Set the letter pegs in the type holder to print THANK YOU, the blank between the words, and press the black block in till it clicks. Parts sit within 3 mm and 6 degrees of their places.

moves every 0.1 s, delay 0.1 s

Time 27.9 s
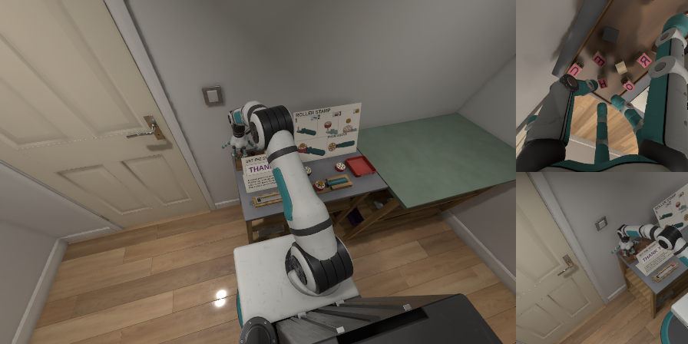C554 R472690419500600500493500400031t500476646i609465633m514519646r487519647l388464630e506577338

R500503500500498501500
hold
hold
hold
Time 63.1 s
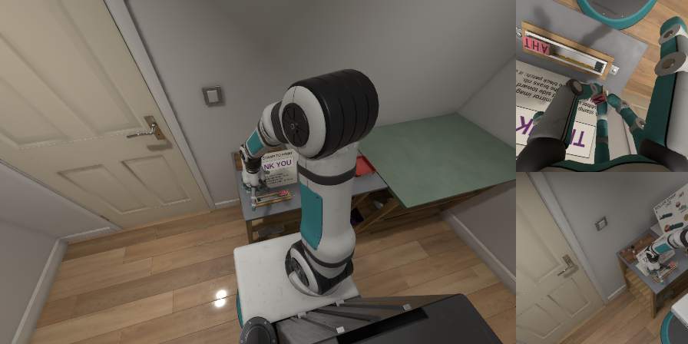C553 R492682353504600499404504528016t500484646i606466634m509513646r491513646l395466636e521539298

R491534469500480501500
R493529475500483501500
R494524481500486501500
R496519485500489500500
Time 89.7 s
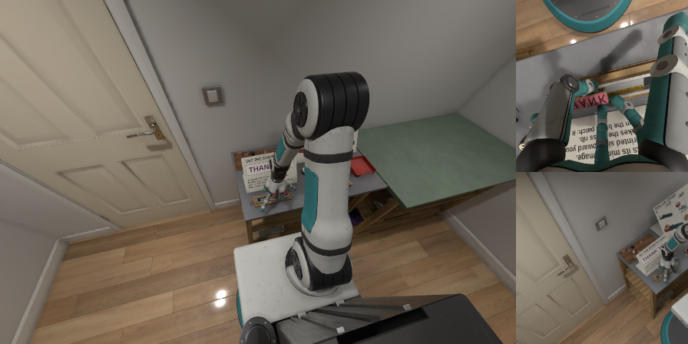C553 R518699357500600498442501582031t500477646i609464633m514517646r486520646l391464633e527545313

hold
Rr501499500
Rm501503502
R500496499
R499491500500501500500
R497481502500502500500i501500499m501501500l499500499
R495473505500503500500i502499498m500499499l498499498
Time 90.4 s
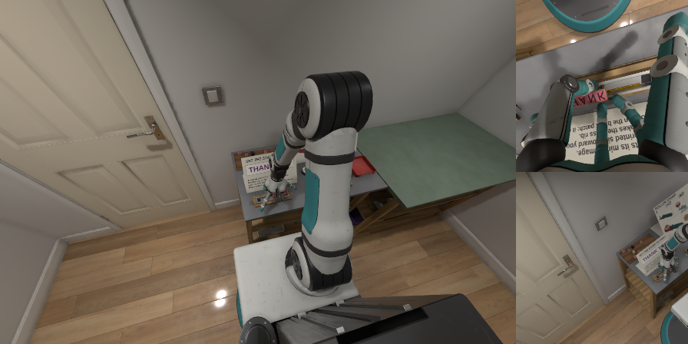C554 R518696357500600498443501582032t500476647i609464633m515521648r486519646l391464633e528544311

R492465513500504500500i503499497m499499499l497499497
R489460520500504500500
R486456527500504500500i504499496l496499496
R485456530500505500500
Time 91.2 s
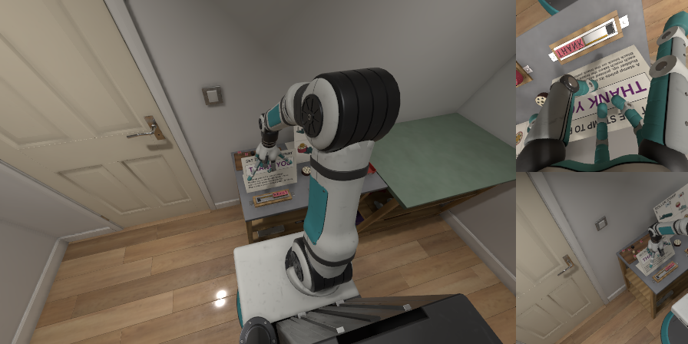C553 R506662378499600498454502589032t500476647i610464632m514520647r486520647l390464631e528539300

R482476543500505501500
R481488547500504501500
R481501548499504501500
R482513546499504501500
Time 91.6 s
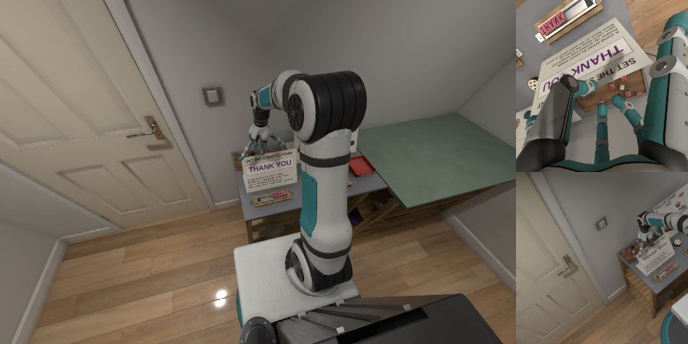C553 R499654395499600497460502592032t500476647i610464632m514520647r486520647l388463629e524544310

R484527540500504501500
R486538534
R489546527501502501500
R492549521
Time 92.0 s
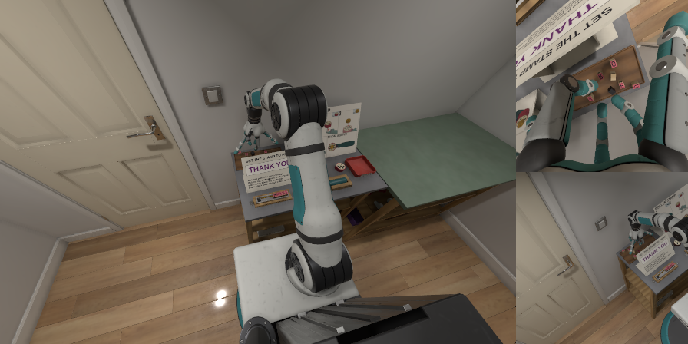C554 R491667414498600495465504594032t500476647i610464632m514520647r486520647l387463629e519558327

R494547515
R496542510501499500500
R498534506
R499527503501499500500
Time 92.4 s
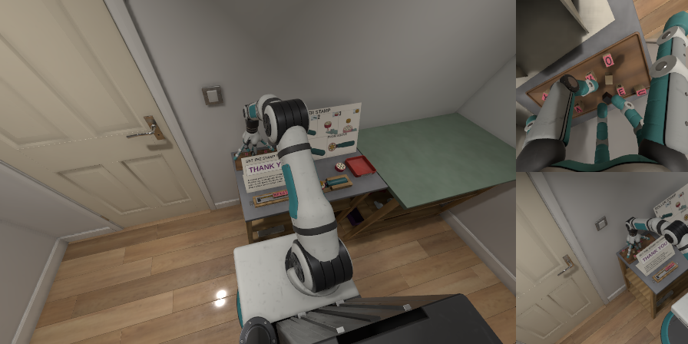C554 R488686420498600495465504594032t500476647i610464632m514520647r486520647l387463629e515571337

R499518501501499501500
R500510500501499501500
R501504499
hold
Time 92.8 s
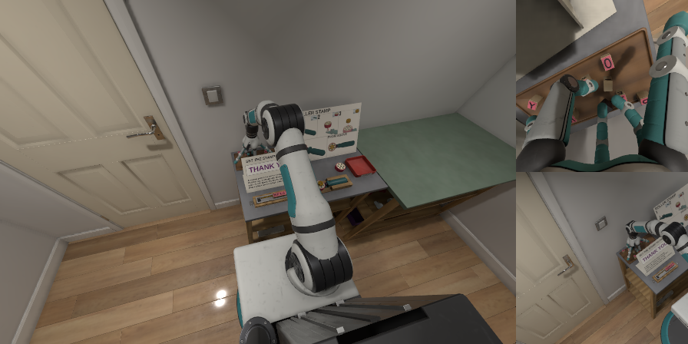C554 R487694421497600496464503593032t500476647i610464632m514520647r486520647l387463629e514576340

hold
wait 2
R499500499
R497503498
R495507497
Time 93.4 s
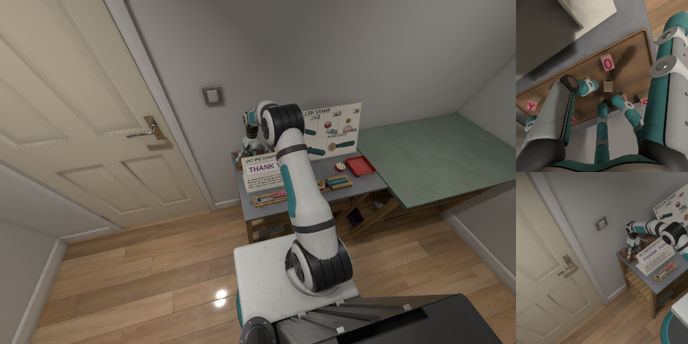C554 R487694421497600496464503593032t500476647i610464632m514520647r486520647l387463629e514577340

R494510497
R496511498
R500511498
R501508499
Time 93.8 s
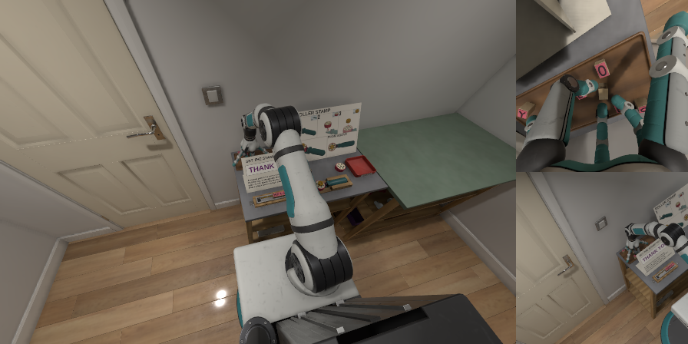C554 R484698420498600496464503593032t500476647i610464632m514520647r486520647l387463629e512579341

R501504500t500502500i503499497m499498500r501498500
R501501500t500505500m497496500r503495500
R501500500m497496500
Rt500505500m497495500r503495500
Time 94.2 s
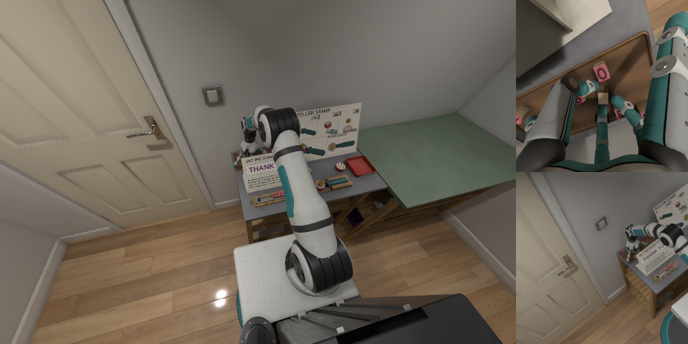C554 R484701420497600496464503593029t500478647i610464632m513519647r487518647l387463629e512580342

Rt500502499m499498499r501498499
Rt500502499i501500499m498498499r502497499l503501503
Rt500502499i500500499m498498499l505502504
R501498499t500500501i503499497m499499500r501499500l499500500
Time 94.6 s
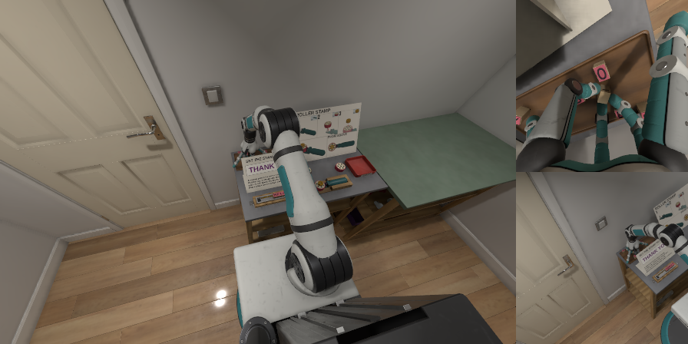C554 R484701420497600496464503593019t500483646i610464632m511515646r490514647l388463629e512581342

R501494500500501500500t500501500r501499499l499500499
R501489500i503499497l499500500
R501480501500502500500i501500499m499499499r501499499l503501503
R501471501500503500500l505501504
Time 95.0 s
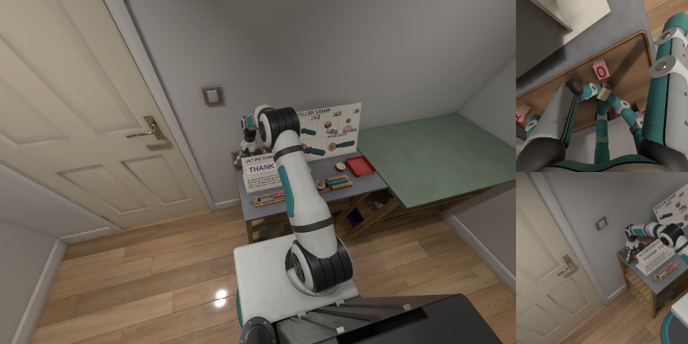C554 R484700420497600496465503593017t500483646i609465632m510514646r491513646l389464630e512579341

R502460497i501500499l503501502
R503453491i505498495m501500500r499501500l496499496
R505448484500498500500i504498496m500500501r499500500l497499498
R507448478500496500500i503499497m500500501l499500500
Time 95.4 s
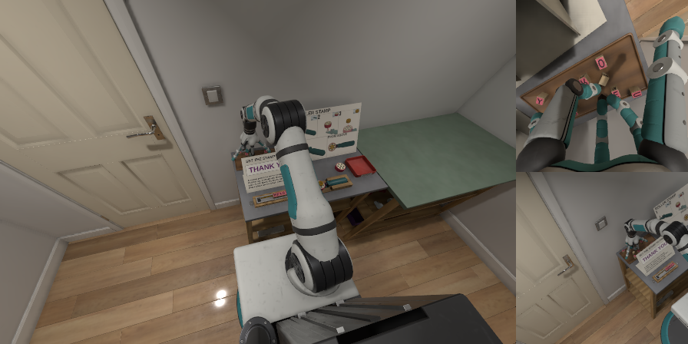C554 R485683419497600496467503594016t500484646i607466635m509513645r491512645l392465633e514570336

R509450473500495500500i502499498l503501503
R511452470499494500500t500501500m500499499l502501502
R513456467499493500500r501500500
R516463464499492500500i502499498
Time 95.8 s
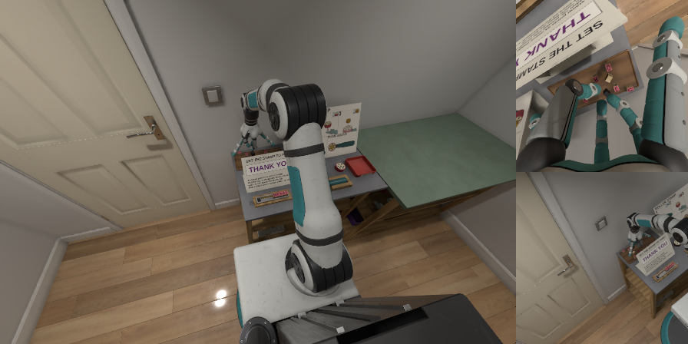C554 R488662408498600497460502592016t500484646i606465635m509513646r490512645l391465633e518554323

R518476459499491500500
R519491457499491500500t500499501i504499497m500501501r499501501l496498496
R519509457499491499500r499501501
R519524460499490499500
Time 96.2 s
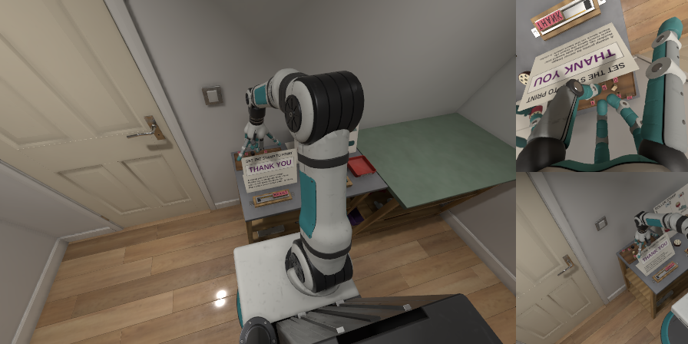C554 R494651394498600496451502587015t500485646i606465636m510512645r491512645l391465633e524543307

R518536464500490500500i504499497
R517543468500491500500i504499496
R516545470500491500500
R516545472500492500500i503499497l499500499
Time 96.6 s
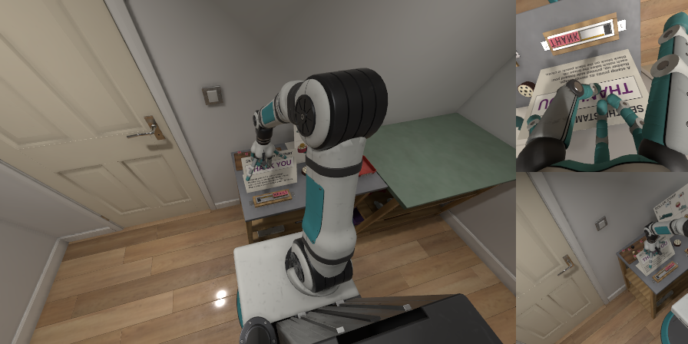C553 R503666377499600496437502578017t500484647i610464632m510513646r490513646l388463630e526540302

R515541475500493500500
R513536478500493500500
R510529483500494500500l498500498
R508522486500496500500
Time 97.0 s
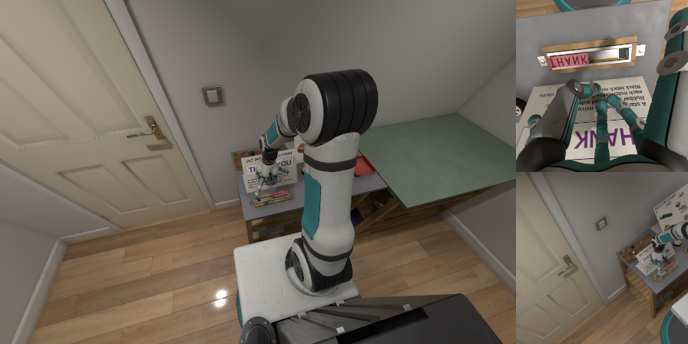C554 R508682367499600496430502571017t500484647i612464629m510513646r490513646l389464631e526542307

R506514490500497500500l497499497
R504508494
R502504497
hold
